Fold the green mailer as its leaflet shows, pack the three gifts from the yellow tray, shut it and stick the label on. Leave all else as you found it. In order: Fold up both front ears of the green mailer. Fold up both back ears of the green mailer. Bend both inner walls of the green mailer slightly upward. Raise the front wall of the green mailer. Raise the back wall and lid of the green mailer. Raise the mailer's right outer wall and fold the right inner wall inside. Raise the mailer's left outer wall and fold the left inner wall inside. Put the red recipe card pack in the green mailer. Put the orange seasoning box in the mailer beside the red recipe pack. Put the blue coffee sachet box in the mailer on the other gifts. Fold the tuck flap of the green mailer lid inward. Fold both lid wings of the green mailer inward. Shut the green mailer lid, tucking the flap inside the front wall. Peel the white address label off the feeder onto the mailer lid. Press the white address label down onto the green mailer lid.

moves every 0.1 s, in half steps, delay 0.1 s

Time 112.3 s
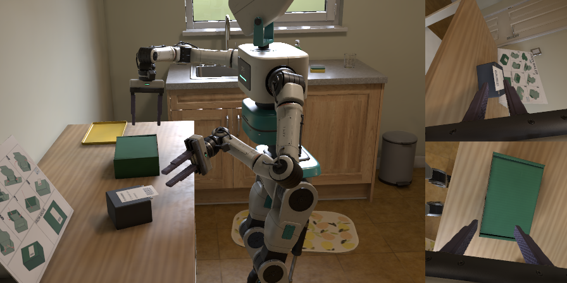C520 R423645703493598482402490481086e462591781 L459658596435524428476403489036e552649588

R391466536476498505460
R405474532479498505477
R425480526483498504500
R458488513492498503500
R487494502497500503500
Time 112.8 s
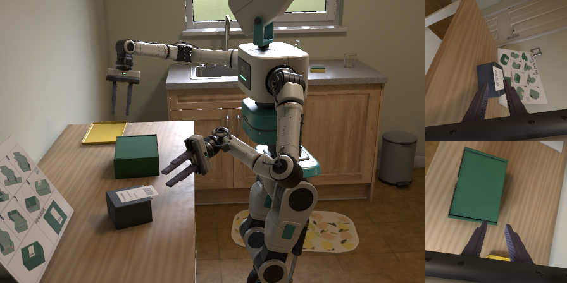C520 R401638710491593465403484482042e462592782 L459658596435524428476404489036e552649588

hold
hold
L484506479503514503500e537478480
L467510459507526504500e568456462
L464512453507526504500e564454463
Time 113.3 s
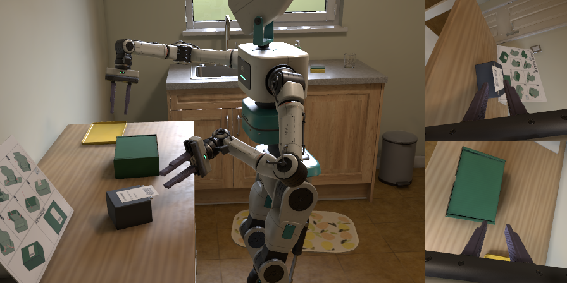C520 R401638710490593465403483482042e462592783 L455659592428525435477403489036e559645585

L466512460506522503500e549472479
L469508472504514501500e528498499
L477506481501504501465e512514511
L488504489e503514511
hold
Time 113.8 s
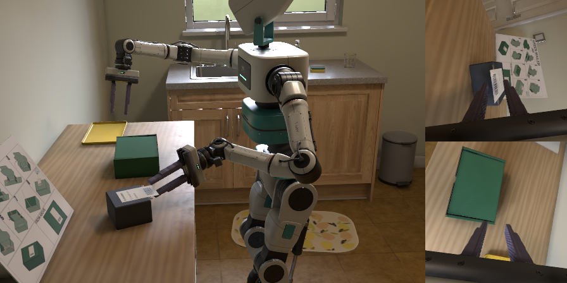C520 R401638710490593465403483482042e462592783 L448661585422525443477403488036e565644584

L500500500
hold
hold
hold
hold
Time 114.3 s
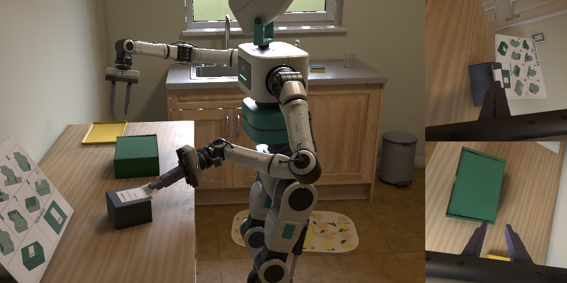C520 R401638710490593465403483482042e462592783 L448661585421525443477403489000e565644584

R499500499500500500460 L501498501503500497500
R500500500500500500460 L510472504507500487500e497496497
R500500500500500500460 L517440508513500477500e484502499
L522414517514500472500e456502498
R500500500500500500474 L512408525513500471500e421496495
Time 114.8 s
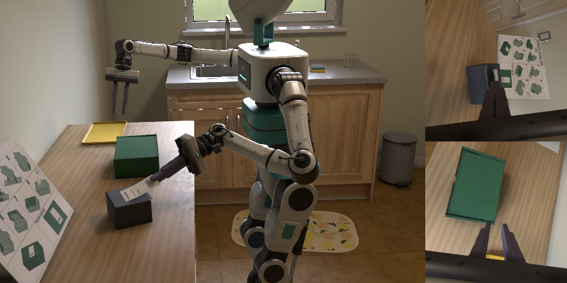C520 R401638710490593465403483482004e462592783 L451649586426540446464409482000e561644583

L488432551508504480500e396504513
L463460582504508493500e387520537
L446482597501508499500e388526554
L441492600500508500500e397522563
L442496602500508500500e408514565
